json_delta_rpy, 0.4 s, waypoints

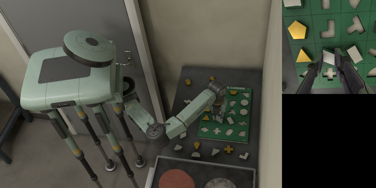R 697 -120 44, 0 0 -100, 95 -32 0, 26. Base. Camera 557 -1157 1578, -14 63 -76, 98 -2 -19

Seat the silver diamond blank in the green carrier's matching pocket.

{"arm": {"position": {"x": -0.4, "y": -0.1, "z": -7.9}, "grip": 0.17}, "base": {"forward": -0.1, "left": -0.1, "turn_left": 0.0}}
